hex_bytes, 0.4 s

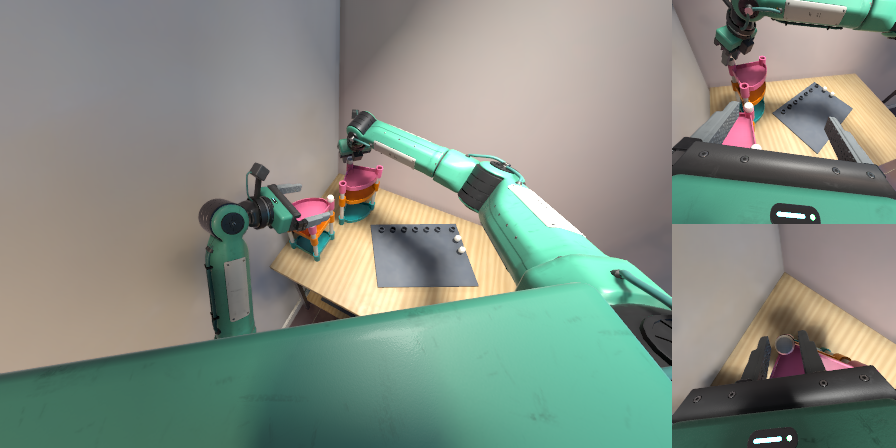R 55 576 694, -10 89 44, 97 -2 26, 36. L -65 435 361, 70 44 57, 63 0 -78, 110. Base. Camera 1650, 0 83 56, 100 0 0

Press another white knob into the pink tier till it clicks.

7F97FE7F18008008009EF80280C7F5800800800000800800800
